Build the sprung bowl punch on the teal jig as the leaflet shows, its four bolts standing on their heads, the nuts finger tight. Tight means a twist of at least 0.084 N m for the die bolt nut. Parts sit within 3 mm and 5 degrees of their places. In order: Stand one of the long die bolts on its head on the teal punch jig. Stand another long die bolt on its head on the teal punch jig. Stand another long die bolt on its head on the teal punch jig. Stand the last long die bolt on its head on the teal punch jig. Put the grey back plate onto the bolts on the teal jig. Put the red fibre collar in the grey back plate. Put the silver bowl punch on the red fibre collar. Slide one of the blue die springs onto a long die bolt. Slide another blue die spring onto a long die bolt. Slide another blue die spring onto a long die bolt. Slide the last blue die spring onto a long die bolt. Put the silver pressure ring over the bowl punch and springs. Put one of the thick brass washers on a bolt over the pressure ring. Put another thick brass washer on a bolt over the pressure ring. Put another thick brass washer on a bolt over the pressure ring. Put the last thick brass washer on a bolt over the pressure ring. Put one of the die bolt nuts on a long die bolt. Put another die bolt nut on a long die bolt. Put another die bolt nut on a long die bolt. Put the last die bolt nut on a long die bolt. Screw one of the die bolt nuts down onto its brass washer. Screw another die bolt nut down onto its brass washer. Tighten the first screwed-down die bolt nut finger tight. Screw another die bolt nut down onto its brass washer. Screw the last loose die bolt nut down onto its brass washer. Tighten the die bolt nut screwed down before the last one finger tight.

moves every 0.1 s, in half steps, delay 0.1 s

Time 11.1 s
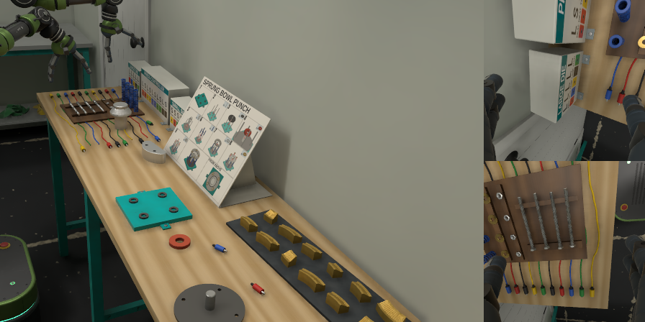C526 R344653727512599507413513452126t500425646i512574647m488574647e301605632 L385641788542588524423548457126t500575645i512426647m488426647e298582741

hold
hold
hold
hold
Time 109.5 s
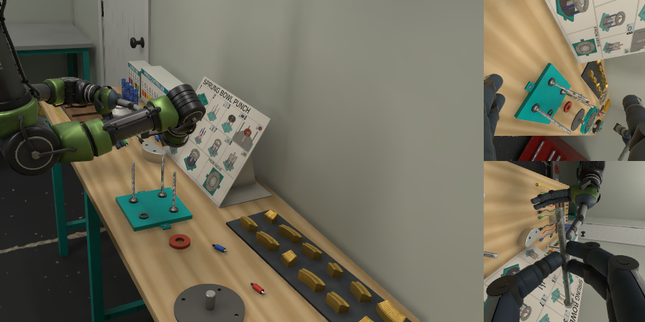C526 R453631565453527584477404517002t500490645i512509646m488509646e404607473 L428653604573561470559421483126t500575645i512426647m488426647e332609554

hold
R494500489503514518500i500488495m500487494
R490504477506528537500
R489508469507540554500
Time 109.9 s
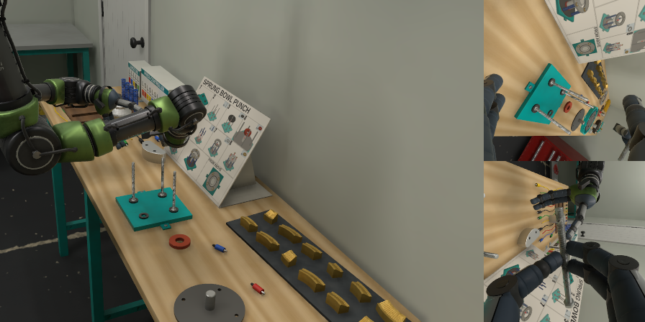C526 R453631564454524586482403517002t500490645i512509646m488509646e402608471 L428653604573561470559421483126t500575645i512426647m488426647e332609554

R488510468508544557500
R488514468508544559500
R486518468508542559500
R487522470510542559500
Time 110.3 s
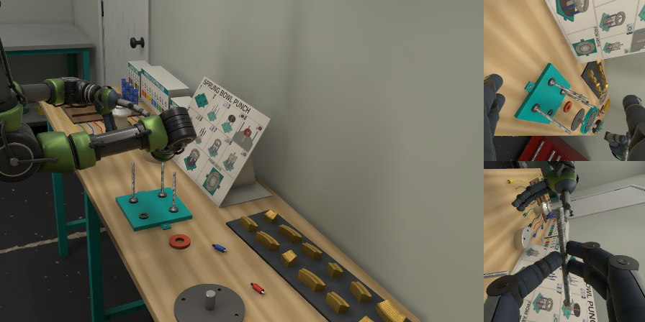C526 R452633559473507596520403512002t500490645i512509646m488509646e393609466 L428653604573561470559421483126t500575645i512426647m488426647e332609554

R487524470510542559500
R487526470510540559500
R487528470511540561500
R489532469511538561500
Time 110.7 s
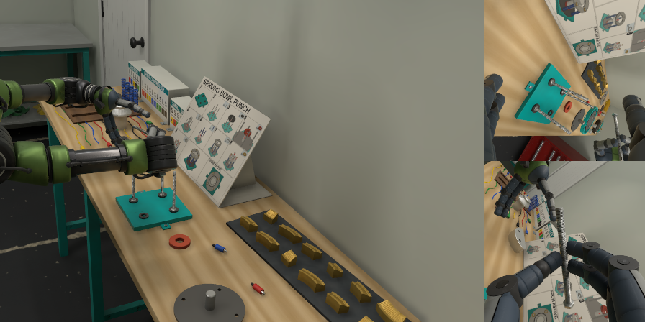C526 R450637554497496600554416498002t500490645i512509646m488509646e384609461 L428653604573561470559421483126t500575645i512426647m488426647e332609554

R487536470511538561500
R487540472512538561500
R487544472515538562500
R487546470517536562500
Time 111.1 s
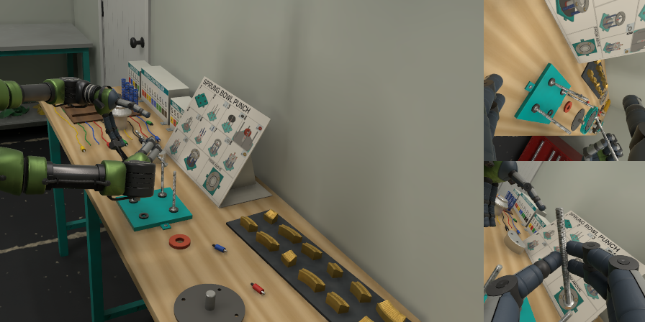C526 R449643550522492597578441478002t500490645i512509646m488509646e376608457 L428653604573561470559421483126t500575645i512426647m488426647e332609554

R487550470517534562500
R489556469516534560500
R489564471518532558500
R490572475517528552500
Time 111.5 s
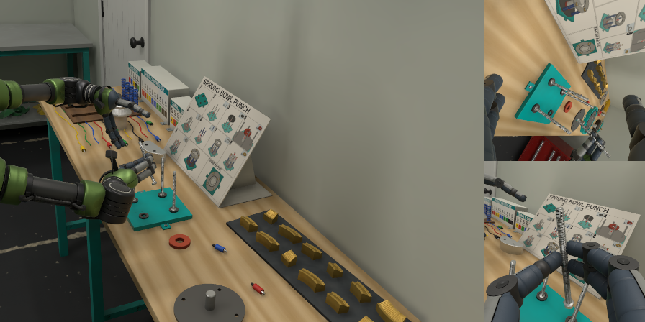C526 R448652545544495590586475456002t500490645i512509646m488509646e371607454 L428653604573561470559421483126t500575645i512426647m488426647e332609554

R490576479515522542500
R494572487509514527500
R497560492504508513500
R500538498
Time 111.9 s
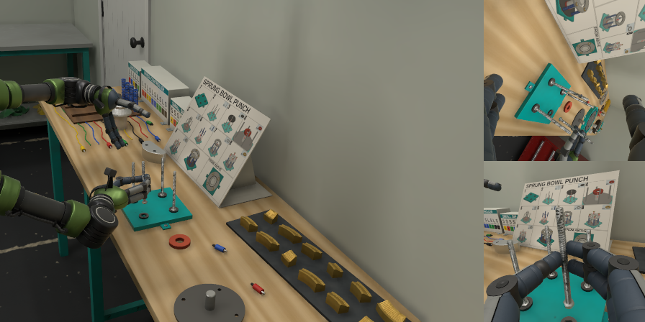C526 R447665542555500583583499445002t500490645i512509646m488509646e374608455 L428653604573561470559421483126t500575645i512426647m488426647e332609554

R498518498
hold
hold
hold
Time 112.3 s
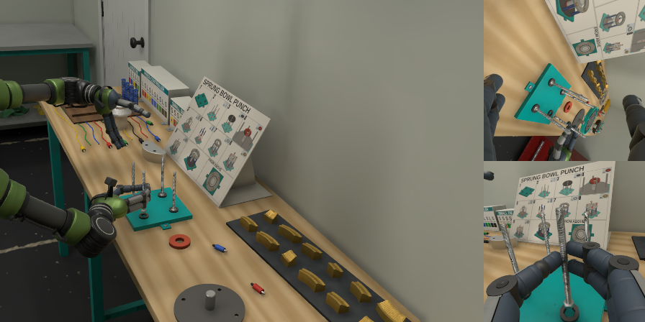C526 R447668541556500583583500444002t500490645i512509646m488509646e376608456 L428653604573561470559421483126t500575645i512426647m488426647e332609554

hold
R500502498500494500500
R502506498500486500500
R504508497502476500500
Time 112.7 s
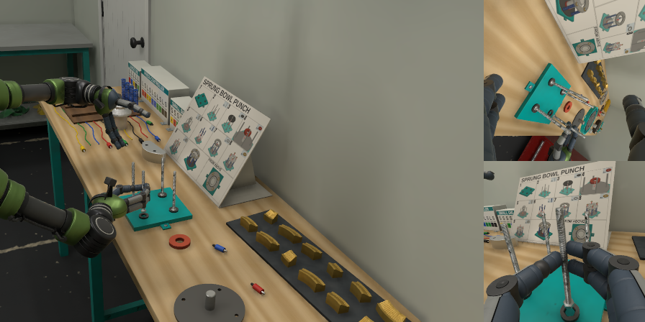C526 R447669541555500584584500445002t500490645i512509646m488509646e377608457 L428653604573561470559421483126t500575645i512426647m488426647e332609554

R504510499502472500500
R504510499500472500500
R502510498500476500500
R500508498500484500500
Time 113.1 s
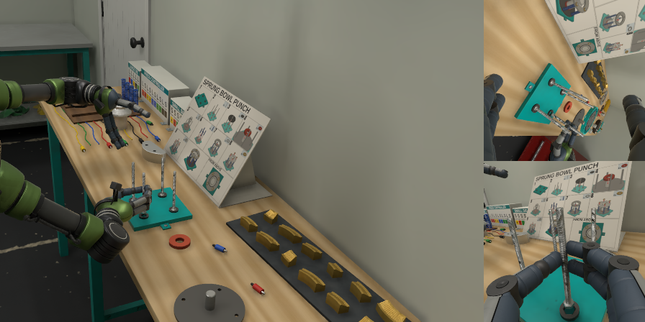C526 R447671541541500591591500459002t500490645i512509646m488509646e385609462 L428653604573561470559421483126t500575645i512426647m488426647e332609554

R500508498
R498510498500496500500
R498510498
hold
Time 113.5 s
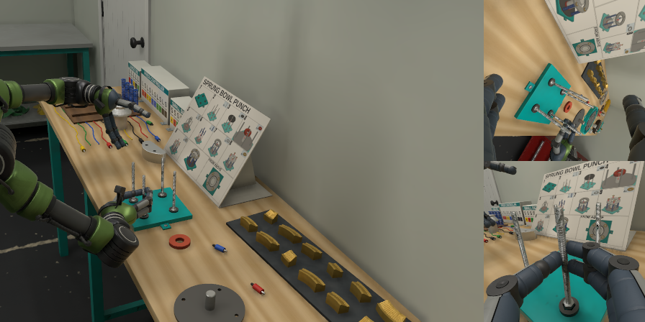C526 R447672541536499593593500464002t500490645i512509646m488509646e389609463 L428653604573561470559421483126t500575645i512426647m488426647e332609554

hold
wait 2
R498500498
Rt500509496i500491496m500490495
Rt500503499i500497499m500496499
